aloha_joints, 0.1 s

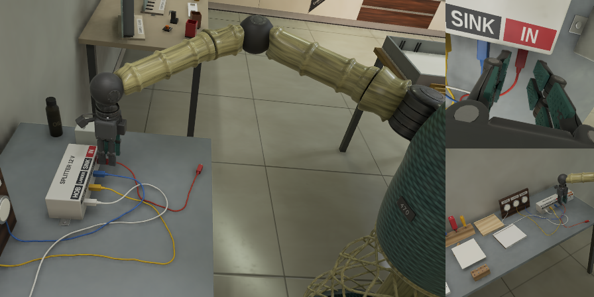R joints 99 49 70 76 98 77 40, 885 -426 70, 2 -1 -100, -26 -97 0, 36. Torso joints 604. Camera 843 492 866, -25 -74 -63, -97 21 13
[1.722, 0.850, 1.218, 1.320, 1.709, 1.350, 0.701, 0.32, 0.604]

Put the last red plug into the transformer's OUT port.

[1.783, 0.910, 1.180, 1.485, 1.629, 1.339, 1.024, 0.32, 0.604]
